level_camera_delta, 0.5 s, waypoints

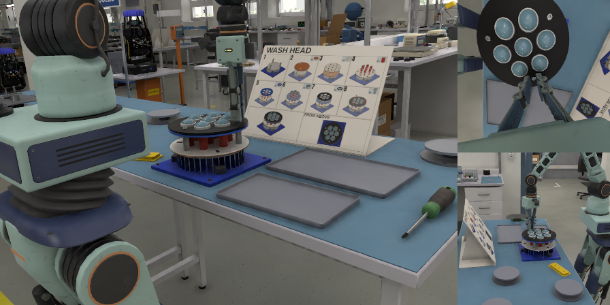R 8 231 1068, 0 100 0, 26 0 96, 15. Base. Camera 371, -2 30 95, 100 6 0

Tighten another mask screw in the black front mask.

R500506499
